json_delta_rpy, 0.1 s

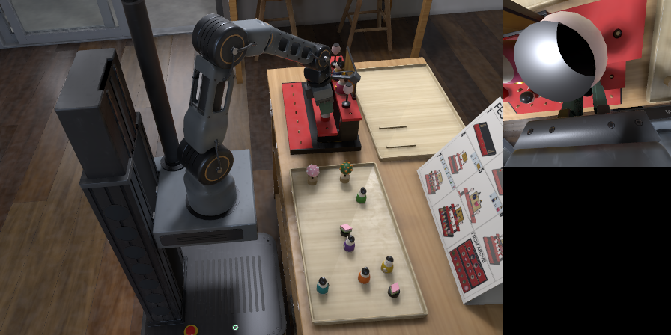R 421 222 119, 24 1 -97, -4 -100 -2, 18. Base. Camera 175 -831 962, 0 70 -72, 100 -6 -6

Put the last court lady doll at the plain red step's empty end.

{"arm": {"position": {"x": 0.0, "y": 0.0, "z": 2.3}, "rotation": {"roll": 0.0, "pitch": -0.1, "yaw": 0.0}, "grip": 0.13}}
